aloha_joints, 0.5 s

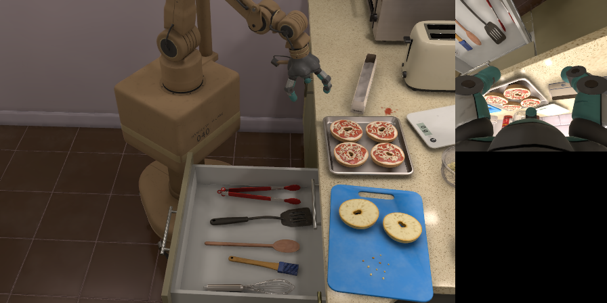R joints -6 9 121 2 72 -63, 534 66 1011, 29 7 -95, 33 93 17, 99, tips 0 -61 120, 52 30 120, -52 30 120. Torso joints 34. Camera 1292 -1218 2094, -48 56 -68, 77 63 -3
[-0.112, 0.149, 2.107, 0.042, 1.265, -1.097, 0.75, 0.000, -0.061, 0.120, 0.052, 0.030, 0.120, -0.052, 0.030, 0.120, 0.034]

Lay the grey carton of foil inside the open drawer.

[-0.378, 0.335, 2.061, -0.096, 1.322, -0.919, 0.75, 0.000, -0.061, 0.120, 0.052, 0.030, 0.120, -0.052, 0.030, 0.120, 0.034]
